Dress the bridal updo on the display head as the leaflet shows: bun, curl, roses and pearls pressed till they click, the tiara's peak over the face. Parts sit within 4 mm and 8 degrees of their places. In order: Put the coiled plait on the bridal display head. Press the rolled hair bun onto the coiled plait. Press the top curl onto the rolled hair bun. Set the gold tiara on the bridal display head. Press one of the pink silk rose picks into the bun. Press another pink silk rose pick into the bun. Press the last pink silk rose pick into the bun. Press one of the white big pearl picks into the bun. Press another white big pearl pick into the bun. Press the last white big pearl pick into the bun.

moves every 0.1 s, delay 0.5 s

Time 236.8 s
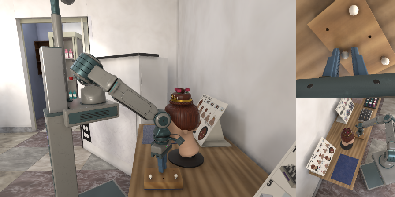C511 R511614413500600500451500413012e440502408

R500474501
R500456501500501500500
R500447502500502500500
R503441504500504500500
R504441506500506500500
R505440507501507500500e492466510
R505440507501507500500e492469510
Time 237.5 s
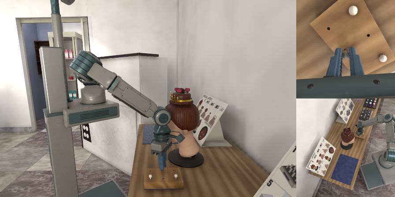C511 R511609413500600500451500413012e439498409

R505440507501507501500
R505441506500507501500
R506441507500507500500
R506441507500507500500
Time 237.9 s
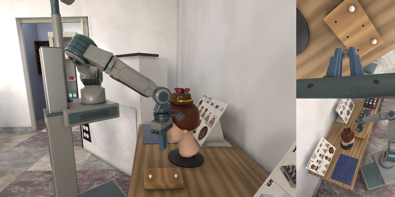C511 R512587414500600499447499415012e435483411

R507441508501507500500
R509442511501508500500
R514445516501509500500
R520449523500509500500
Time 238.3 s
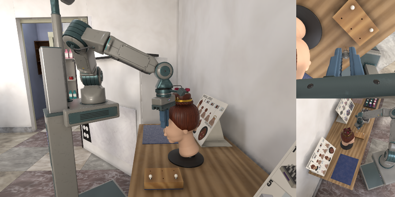C511 R514563417500600500438499421012e432469416

R527457530500509500500
R532466535500509500500
R536477540501509500500
R538487541501509500500
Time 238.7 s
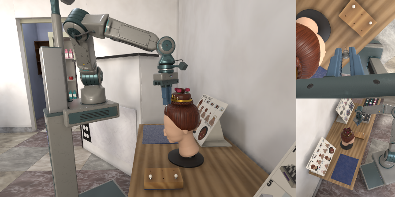C511 R517539420500600500430500428012e431458423

R534502536501508500500
R526513528500505500500
R514513516500503500500
hold
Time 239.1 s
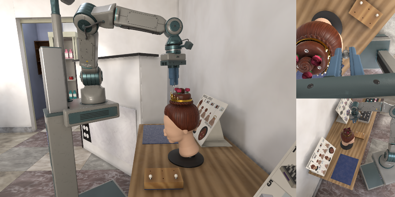C511 R527521431500600499422500438012e439451431

hold
hold
hold
R500507500
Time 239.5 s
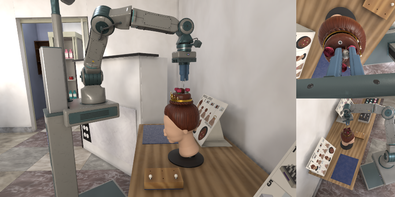C511 R541520445499600500416499446012e453452437

R500514499
R500517499
R500515500
R500516501
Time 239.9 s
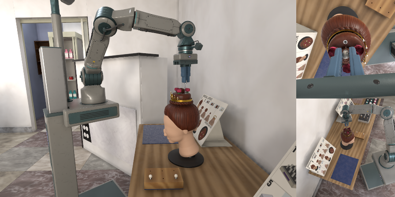C511 R542522446500600500415500447012e454453437

R500519500
R500519499
R500515500
R499506500
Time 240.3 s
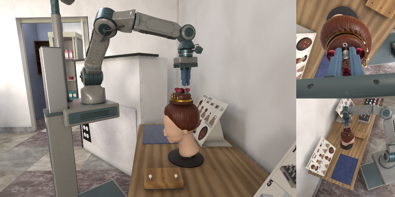C511 R542526446500600500415499447012e455454436

R499501499
hold
hold
R500500500500500500500
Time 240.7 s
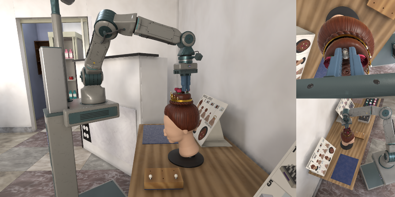C511 R542533446500600500415500447012e456457435

hold
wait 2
R500500500
hold
hold
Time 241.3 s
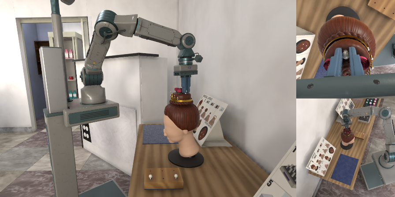C511 R542534446500600500415500447012e456457435

hold
R500500500500500500510
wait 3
R499497500
R498487500
R496478495
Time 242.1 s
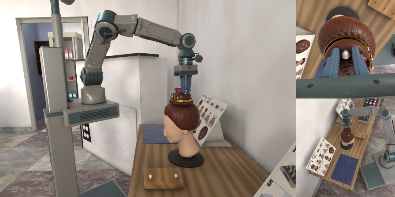C511 R542534446500600500415500447022e456457435

R491476481500503500500
R485485464500506500500
R481497451500509500500
R479508447500511500500
R479518447500512500500
R480525449500512500500
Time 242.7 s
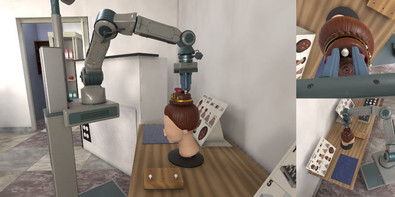C511 R542530446500600500415500447022e455455435

R482533453500513500500
R484539459500513500500
R488547467500513500500
R490552474500513500500
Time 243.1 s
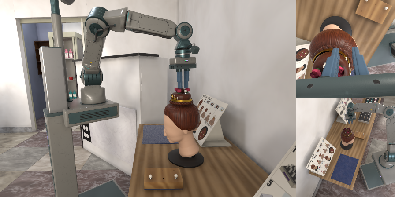C511 R534528426500600500409500459022e445456430

R493556482500512500500
R496557487500511500500
R498558493500510500500
R499559496500510500500
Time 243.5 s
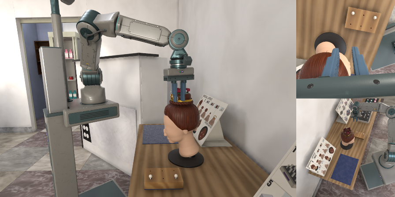C511 R527540410500600500404500474022e442461425

R500560499500510499500
R501560500500510499500
R500560500500509500500
R500557500500509500500
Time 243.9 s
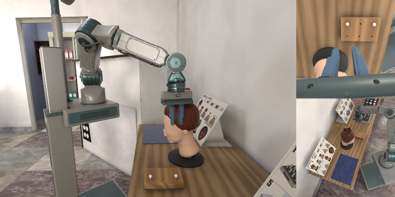C511 R524562402500600500400500490022e443471419

R500548500500508500500
R500536500499506499500
R500519500
hold
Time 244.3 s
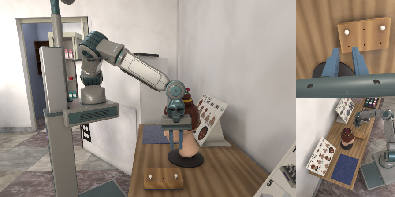C511 R523586401500600500400500504022e448483416

R500499500500500500500
R500500500
hold
R500500500500500500506
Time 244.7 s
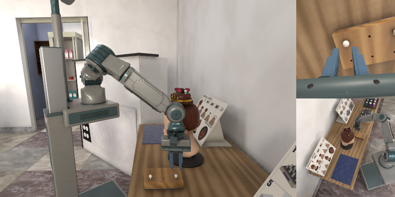C511 R523606401500600500401500515022e453495415

R500503500
R500510500
R500515501
R500516501
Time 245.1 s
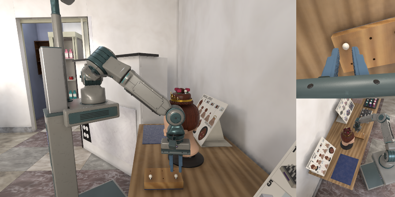C511 R523608401500600500401500516022e453496414

R500512500
hold
hold
hold
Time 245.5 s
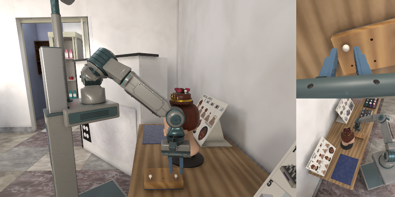C511 R523610401500600500401500516028e454497414

R499499501500500500472
hold
R500500500
hold
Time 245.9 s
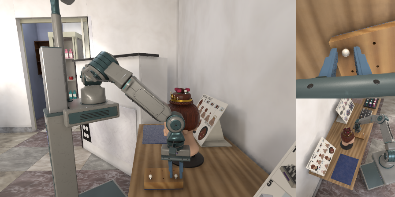C511 R523614401500600500401500516028e455500414

hold
hold
R500488500
R500474501
R500457501
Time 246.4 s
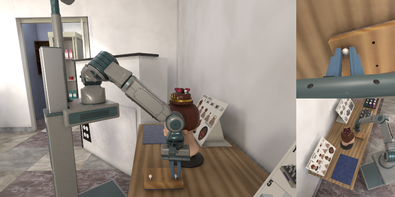C511 R523614401500600500401500516012e455500414

R500448502500501500500
R501441502500502500500
R500440504500503500500
R500440505501504500500
R501441505501504501500
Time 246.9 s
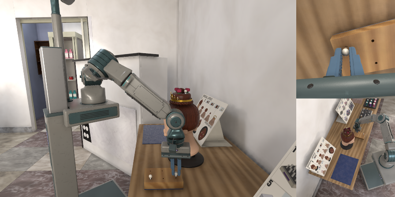C511 R523609401500600500401500516012e454497414

R501441504500504501500
R501441505500504500500
R501440506500504500500
R501441508501504500500
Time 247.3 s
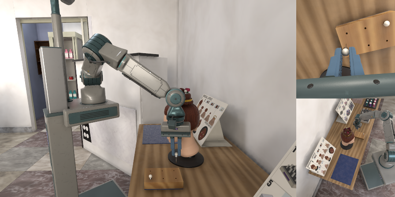C511 R524587402501600499402501518012e449482417

R504442512501504500500
R504444517500504501500
R506446524500505501500
R508449530500505500500
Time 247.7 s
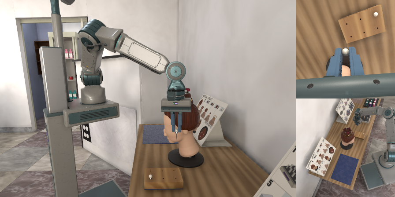C511 R524560404500600499403500525012e444465423

R510454536501505500500
R511460541501505500500
R513468548501505500500
R514474552500505500500
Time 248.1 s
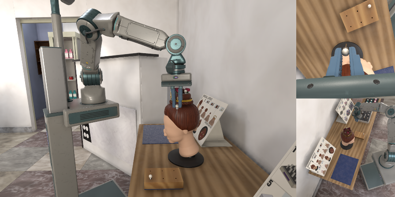C511 R525540408500600500405500530012e442457428

R515481555500505500500
R516486556501505500500
R516494557501505500500
R515502555501504500500
